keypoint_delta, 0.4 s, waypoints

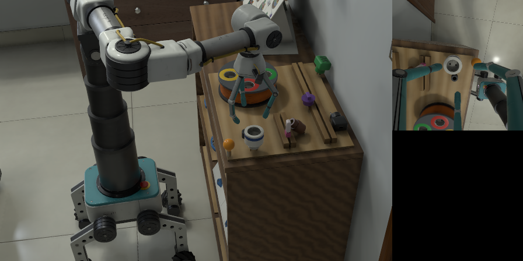R 100 1019 1284, 0 100 0, -96 0 29, 79, tips 0 -45 200, 40 23 200, -40 23 200. Base. Camera 1174, -3 64 77, 100 5 0

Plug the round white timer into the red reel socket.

R516540499489499529513499469t500503500i496498500m504498500 B500500500
